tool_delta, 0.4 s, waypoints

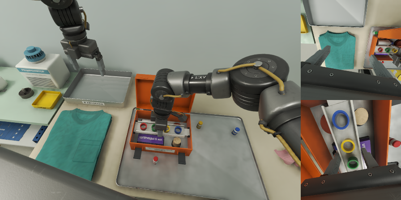R 47 612 339, 0 100 0, -11 0 -99, 58. L -242 368 466, 0 100 0, 95 0 -30, 110. Base. Camera 690, 0 77 64, 100 0 0

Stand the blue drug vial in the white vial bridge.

R500500503500500500513 L500500500 B500500500
